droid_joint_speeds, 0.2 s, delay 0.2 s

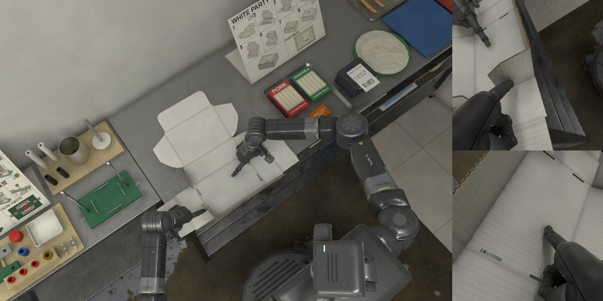R joints 78 28 -94 75 87 -68 -34, 503 -143 846, -7 -45 -89, 15 88 -45, 66, tips 15 16 107, 27 150 88, 6 44 74, -10 40 66, -21 39 60. L joints 47 47 -50 95 77 -80 -42, 441 233 862, -5 24 -97, -20 95 25, 64, tips 16 -15 107, 27 -144 96, 6 -44 74, -10 -40 66, -21 -39 60. Torso joints 327. Base. Camera 52 235 2261, 36 -20 -91, -58 -81 -5

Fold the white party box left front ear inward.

[0.00, 0.00, 0.00, 0.00, 0.00, 0.00, 0.00, 0.47, 0.000, 0.000, 0.000, 0.001, -0.003, 0.005, 0.000, 0.000, 0.000, 0.000, 0.000, 0.000, 0.000, 0.000, 0.000, 0.06, -0.29, -0.14, -0.11, 0.01, -0.07, -0.44, 0.31, 0.000, 0.000, 0.000, 0.014, 0.006, 0.007, 0.000, 0.000, 0.000, 0.000, 0.000, 0.000, 0.000, 0.000, 0.000, 0.000, 0.000, 0.000, 0.00]
